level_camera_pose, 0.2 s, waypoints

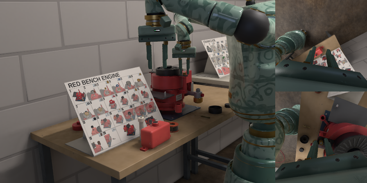R 217 281 1500, 1 100 1, -97 0 24, 22. L 54 152 958, -1 100 1, -100 0 -3, 34. Base. Camera 1263, -1 24 97, 100 5 0
R554570625501600501403500524022 L514538490499600501400500497034 B500500500

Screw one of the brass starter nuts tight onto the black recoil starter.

R554570625500600501402500478022 L514538490500600500400500497034 B500500501
